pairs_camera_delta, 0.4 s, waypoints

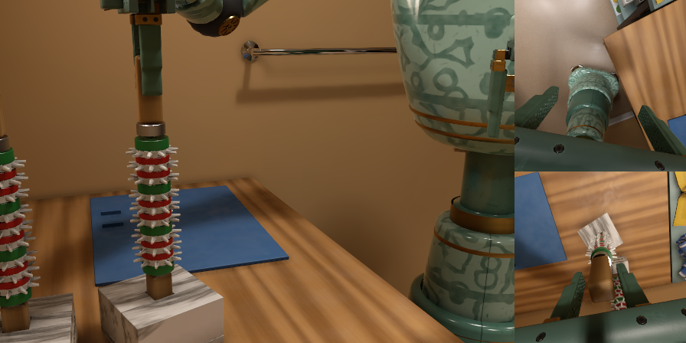R -123 -101 581, -1 96 28, 34 26 -90, 44. L 325 -46 566, 0 96 28, -95 -9 29, 110. Base. Camera 393, 1 -96 -28

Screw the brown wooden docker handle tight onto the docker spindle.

R: position x=+0 y=+0 z=+0 rotation rx=+0.3 ry=-34.9 rz=-10.1 | L: position x=+0 y=+0 z=+0 | base forward=+0 left=+0 turn_left=+0.0
